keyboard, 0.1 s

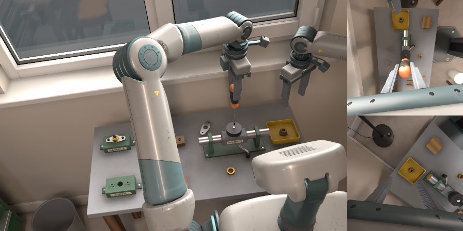R 333 968 908, 0 100 0, -82 0 -57, 78. L 109 843 833, 0 100 0, 25 0 -97, 31. Base. Camera 1151, -9 74 66, 99 11 0

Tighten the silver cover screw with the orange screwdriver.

L> x9
